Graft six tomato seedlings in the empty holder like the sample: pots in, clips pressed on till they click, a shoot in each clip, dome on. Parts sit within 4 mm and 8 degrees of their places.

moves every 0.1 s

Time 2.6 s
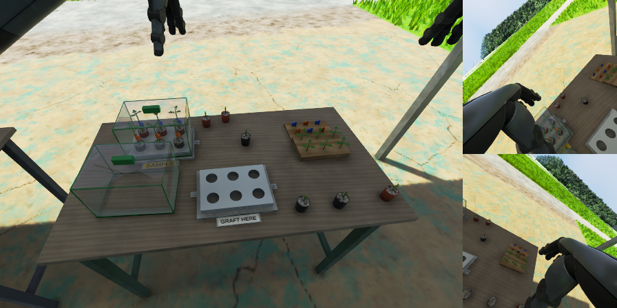C547 R587533337500600501511499599096t517487622i529606623m506607625r482607621e624533246 L467536365500600500489500401096t517513622i529394623m506393625r482393621e398536299 E506547

B503500471
R502500500 L503500500 B505500458
L504500501 B505500448
R503501500 B506500439
R502500498 B507500432
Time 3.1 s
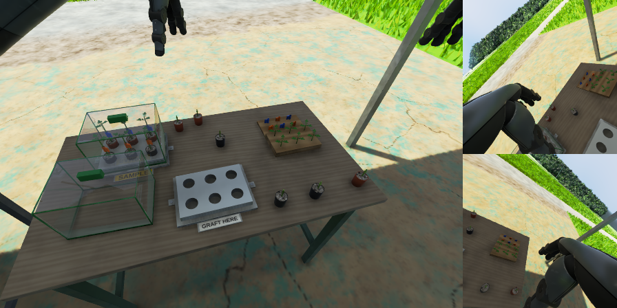C548 R588533337500600501511499599096t517487622i529606623m506607625r482607621e624533245 L468536365500600500489500401096t517513622i529394623m506393625r482393621e398536299 E506547

B507499426
B507499423
L501499499 B508499422
R501500500 B508499423
L501500500 B508499426
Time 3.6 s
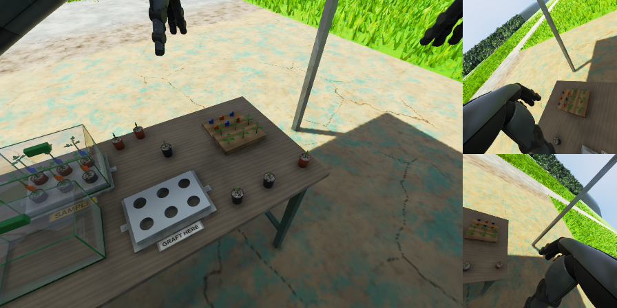C547 R588533336500600501511499599096t517487622i529606623m506607625r482607621e624533245 L468536365500600500489500401096t517513622i529394623m506393625r482393621e398536300 E506547

B507499432
B506500439
L498499499 B505500448
R498499499 B504500458
B503500470
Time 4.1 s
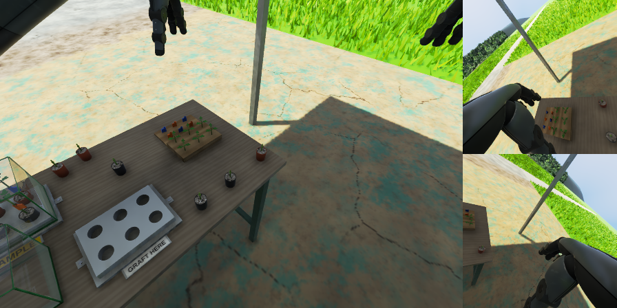C547 R588533337500600501511499599096t517487622i529606623m506607625r482607621e623533245 L468536365500600500489500401096t517513622i529394623m506393625r482393621e398536300 E506547

L498500500 B502500482
R498499501
R497499501 L497500499
hold
hold
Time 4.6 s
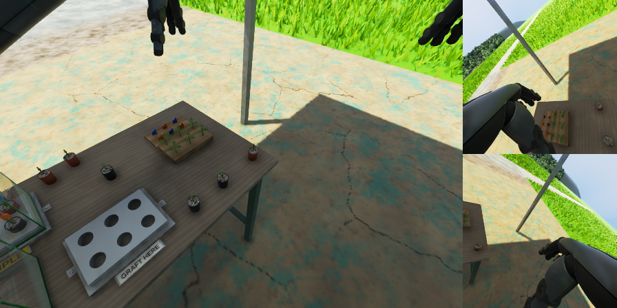C547 R587533337500600501511499599096t517487622i529606623m506607625r482607621e624533246 L467536365500600500489500401096t517513622i529394623m506393625r482393621e398536299 E506547

hold
hold
E504500
E523501
E553504
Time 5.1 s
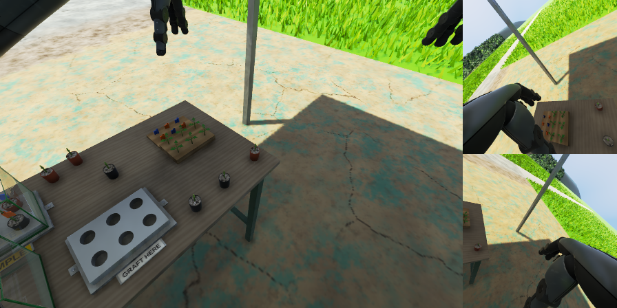C547 R588533336500600501512499599096t517487622i529606623m506607625r482607621e624533245 L468536365500600500488500401096t517513622i529394623m506393625r482393621e398536300 E507547

E587506
E613508
E625508
E619508
E596506
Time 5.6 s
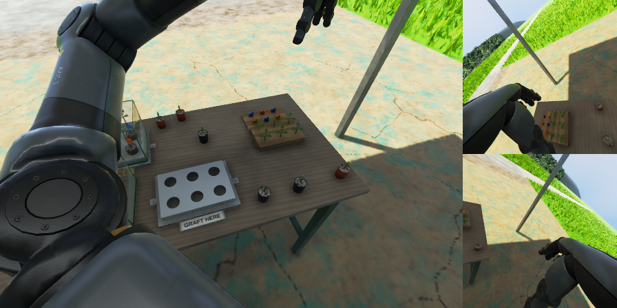C550 R631532271501600501564499577096t517487622i529606623m506607625r482607621e612533175 L546535361500600500436500423096t517513622i529394623m506393625r482393621e452535343 E539549

E561504
hold
hold
hold
hold
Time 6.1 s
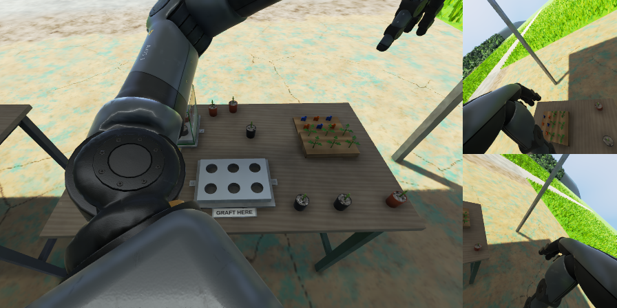C550 R637531242501600500578499562096t517487622i529606623m506607625r482607621e598532153 L573535348500600500422500438096t517513622i529394623m506393625r482393621e477535351 E552550

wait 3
Lr500501500
Lr502518501
Lr504547491
Lr505563462
Lr503547446
Lr501521456
